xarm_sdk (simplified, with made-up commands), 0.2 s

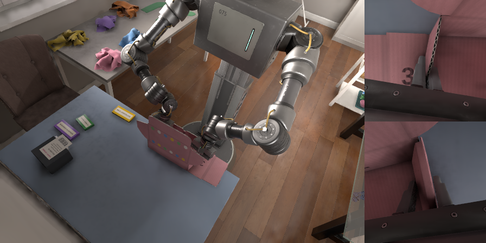R 470 -104 30, 44 4 -90, 9 -100 0, 31. L 451 127 18, 42 -4 -91, -10 -100 0, 2. Base. Camera 961 304 1016, -53 -30 -79, -60 79 10
right.set_servo_cartesian([470.2, -103.9, 30.3, 180.0, -26.2, 5.0])
right.set_gripper_position(237)
left.set_servo_cartesian([450.9, 127.0, 18.0, 179.8, -25.1, -5.6])
left.set_gripper_position(18)
base.move(0.0, 0.0, 0.0)

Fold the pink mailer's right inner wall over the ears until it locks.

right.set_servo_cartesian([472.1, -111.4, 30.4, 179.8, -26.1, 4.9])
right.set_gripper_position(186)
left.set_servo_cartesian([450.9, 126.2, 11.1, 180.2, -24.4, -6.4])
left.set_gripper_position(5)
